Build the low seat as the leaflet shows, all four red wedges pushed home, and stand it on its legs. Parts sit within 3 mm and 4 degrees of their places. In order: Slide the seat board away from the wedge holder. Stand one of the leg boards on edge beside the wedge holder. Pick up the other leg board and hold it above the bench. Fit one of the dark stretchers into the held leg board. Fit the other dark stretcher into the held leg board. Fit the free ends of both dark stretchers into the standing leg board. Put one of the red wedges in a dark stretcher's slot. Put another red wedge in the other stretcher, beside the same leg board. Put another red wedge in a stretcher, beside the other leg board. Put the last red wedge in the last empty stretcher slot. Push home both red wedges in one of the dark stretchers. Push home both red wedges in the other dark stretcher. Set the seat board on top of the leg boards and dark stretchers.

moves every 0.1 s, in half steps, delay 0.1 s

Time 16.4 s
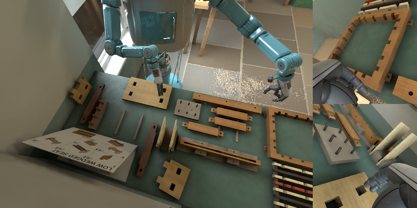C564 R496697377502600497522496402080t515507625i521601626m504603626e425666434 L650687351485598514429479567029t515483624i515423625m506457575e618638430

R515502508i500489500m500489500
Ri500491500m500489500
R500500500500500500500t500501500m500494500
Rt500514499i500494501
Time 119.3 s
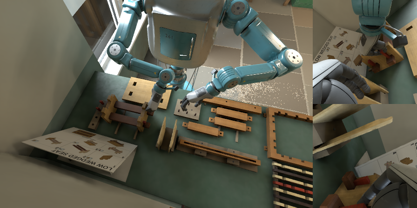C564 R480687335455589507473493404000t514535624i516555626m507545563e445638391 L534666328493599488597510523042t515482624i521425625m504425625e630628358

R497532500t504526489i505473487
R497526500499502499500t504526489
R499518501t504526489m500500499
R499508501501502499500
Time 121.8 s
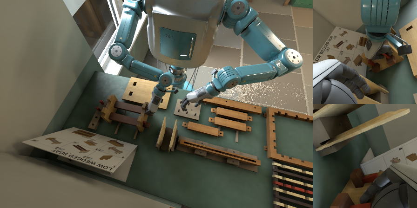C564 R480694335457590508470494405011t515529624i515565625m506543573e446641392 L534666328493599488597510523042t515482624i521425625m504425625e630628358

R521448495t500499500i500501500
R521422492
R507410490500500497500
R465424482498500487500t500499500
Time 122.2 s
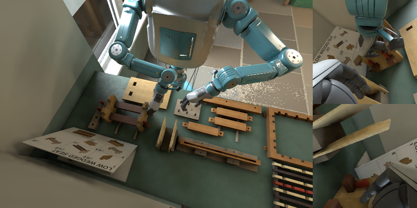C564 R483683334457590508470494405011t515528624i515566625m506543574e447636389 L534666328493599488597510523042t515482624i521425625m504425625e630628358

R422450476495500479500e421472525
R399468471495498476500e407480540
R395476470493498475500e410486548
R394480471493498475500
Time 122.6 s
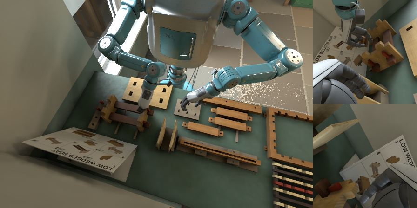C564 R470671329469595505470495405012t515527624i515566625m506543574e434630393 L534666328493599488597510523042t515482624i521425625m504425625e630628359

R394482474493498472500
R390488481493500472500
R388494490491500471500
R388502501493498469500
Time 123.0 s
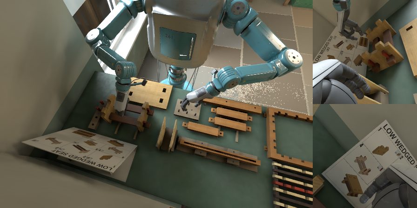C564 R448667323488599500470497405012t515527624i515566625m506543574e418629405 L534666328493599488597510523042t515482624i521425625m504425625e630628359

R390510514491498468500e447502576
R394520528491498468500e450502582
R399528540491498468500
R406536550493498469500
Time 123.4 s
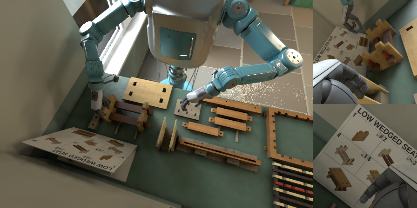C564 R425669326512599495471498404012t515527624i515566625m506543574e406630422 L534666328493599488597510523042t515482624i521425625m504425625e630628359

R412540555491500471500
R415542558491500471500
R419544556493498472500
R437552546496498478500
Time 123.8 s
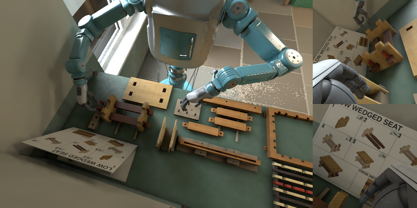C564 R409676335531594489471499404012t515527624i515566625m506543574e400632438 L534666328493599488597510523042t515482624i521425625m504425625e630629358

R459558530496500486500
R479550514498500493500
R496538504
R503520500
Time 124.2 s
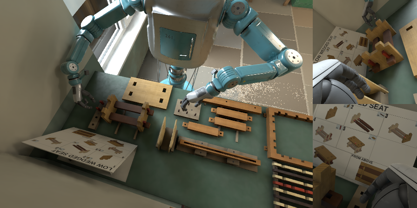C564 R396688344545588486471500404012t515527624i515566625m506543574e401637442 L534666328493599488597510523042t515482624i521425625m504425625e630629358

R500508500500500500500
hold
hold
R508520497
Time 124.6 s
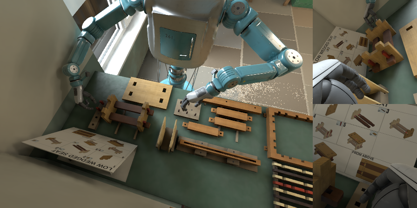C564 R397691344545588486472500404012t515527624i515566625m506543574e402638442 L534666328493599488597510523042t515482624i521425625m504425625e630628358

R515540495
R515542495
R511532497
R507516498
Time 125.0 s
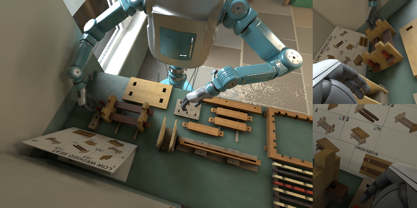C564 R399696343545588487472500404012t515527624i515566625m506543574e403641440 L534666328493599488597510523042t515482624i521425625m504425625e630629358

hold
hold
Rt500505500i500495500
hold
Ri500495500
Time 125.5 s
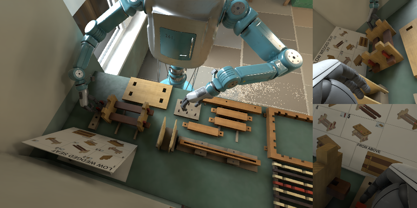C564 R400699343545588486472500404011t515528624i515565626m506543574e404642440 L534666328493599488597510523042t515482624i521425625m504425625e630629358

Rt500504500i501494500
Rt500504500i501495500
Rt500504500i501494500
Rt500504500i500494500
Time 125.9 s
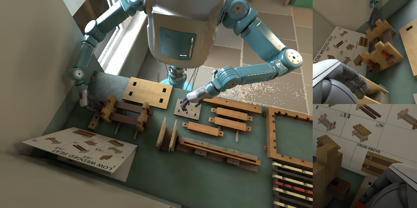C564 R400699343545588486472500404002t515534624i516558626m506543574e404642440 L534666328493599488597510523042t515482624i521425625m504425625e630629358

Rt500501499i500497499
Rt501505498i501494497m500500498
R500502500t501509497i502491496m500500497
R500488500i501492497m500500497
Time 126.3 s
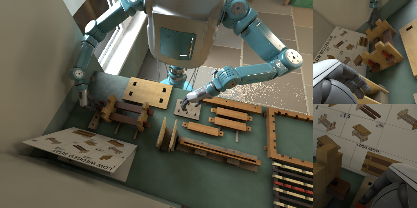C564 R400699343545588486472500404000t515534624i516556626m506543574e404642440 L534666328493599488597510523042t515482624i521425625m504425625e630629358

R500462500m500500497e489476506
R500444500i501492497m500500497
R500442500m500500497
R500452500m500500497
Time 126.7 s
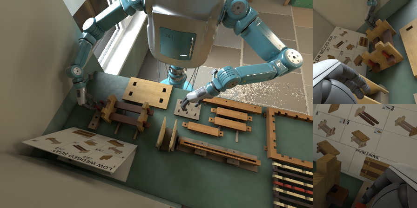C564 R400692343545588486472500404000t515535624i516556625m506544570e402638441 L534666328493599488597510523042t515482624i521425625m504425625e630628359

R499464499
R500480500m500500497
R500492500
Rm500500497
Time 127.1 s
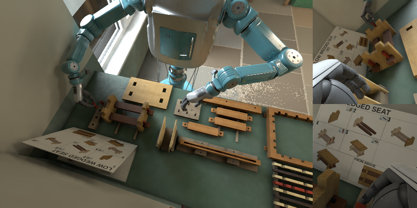C564 R400684343545588486472500404000t515535624i516555625m506544567e401635442 L534666328493599488597510523042t515482624i521425625m504425625e630628359

hold
Rm500501497
R507490493501500499500
R519474479501502496500
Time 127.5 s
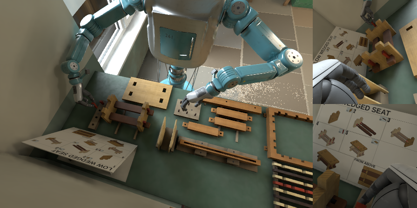C564 R400684343545588487472500404000t515535624i516555625m506544564e401635442 L534666328493599488597510523042t515482624i521425625m504425625e630628359

R531462466504506493500 L500500500
R542458457504508490500t500507498i501493498
R543478461502506491500
R538516475501504496500
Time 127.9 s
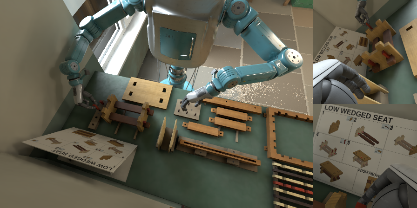C564 R407676335550586486468504405000t515535624i516556625m506545563e401634437 L534666328493599488597510523042t515482624i521425625m504425625e630628359

R526538489
R515536495
R507522498
R503510500
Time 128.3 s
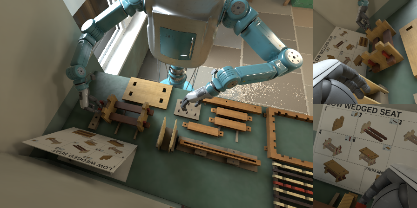C564 R412683333551585486467505406000t515535624i516556626m506545563e403637434 L534666328493599488597510523042t515482624i521425625m504425625e630628359

hold
hold
R501504499
R501510499499500499500
R503514500
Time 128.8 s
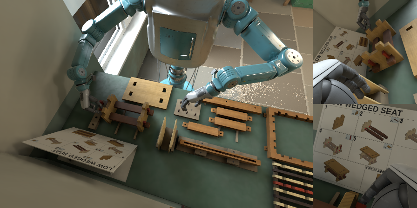C564 R412684333550585486467504406000t515535624i516556626m506545563e404637434 L534666328493599488597510523042t515482624i521425625m504425625e630628359

R500512500
R500512500
R500512500
hold
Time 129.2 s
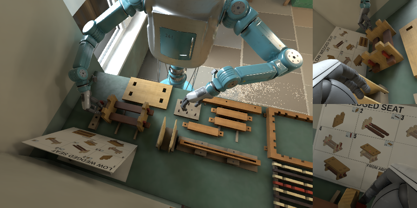C564 R413686333551585486467504406000t515535624i516556626m506545563e404639434 L534666328493599488597510523042t515482624i521425625m504425625e630628359

hold
hold
R501516501501498499500t502514496i502487495m500500501
R501526501t503522491i504479490
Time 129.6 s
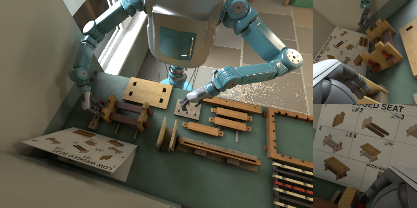C564 R413687332551585485467504406000t515535624i516555625m506545563e404639434 L534666328493599488597510523042t515482624i521425625m504425625e630628359

R503528500500498500500t503525490i505476489
R503524500499498499500i505476488
R501524501m500500499e501504499
R503526503
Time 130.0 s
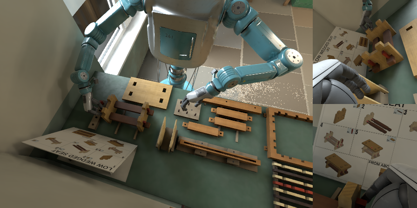C564 R413691332552584485468503405000t515536624i516554625m506545564e406641433 L534666328493599488597510523042t515482624i521425625m504425625e630628359

R501520501
hold
hold
R501506501t503524490i504478490
R500502500t502517494i503484494
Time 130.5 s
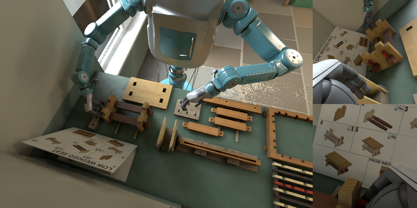C564 R413693332552584485468503405000t515536624i516554625m506545563e406641433 L534666328493599488597510523042t515482624i521425625m504425625e630628358

Rt501506498i501494498
Rt500499500i499500500
Rt500499500i499501499
Rt500498500i500502500
R501500499t500498500i500502500
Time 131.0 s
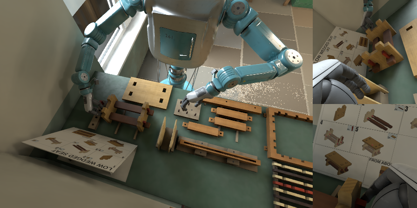C564 R413693332552584486468504405001t515534624i516556625m506545563e406641433 L534666328493599488597510523042t515482624i521425625m504425625e630628358

Rt500495500i499507500m500500502
Rt500494500i499507500
Rt500494500i499506500m500499507
Rt501495500m500499504
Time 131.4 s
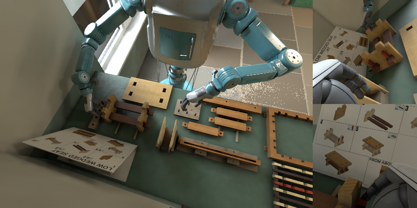C564 R413693332552584486468504405008t514530624i516562625m507545564e406641433 L534666328493599488597510523042t515482624i521425625m504425625e630628358

Rm500499507
Rm500500505
Rm500500505
hold
